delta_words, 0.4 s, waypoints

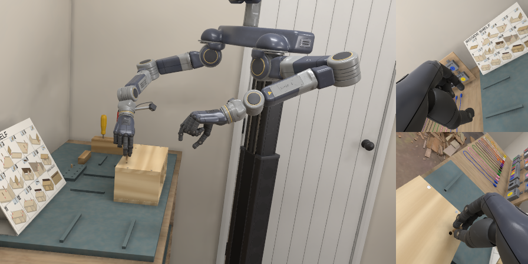R -225 474 1410, 0 100 0, 14 0 -99, 0, tips 15 41 125, 24 55 125, 6 56 125, -10 40 64, -21 39 58. L 5 332 1163, -42 91 -7, 89 42 15, 22, tips 15 -21 124, 15 -73 125, 7 -43 74, -10 -40 66, -21 -39 59. Base. Camera 678, 3 25 97, 99 -10 0

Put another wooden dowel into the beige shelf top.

R left 2 down 1t500503499i500498499m500499500r500500500l500500500 L near 1 tipnear 1 open 1t500500500i500500500m500500500r500500499l500500500 B500499500
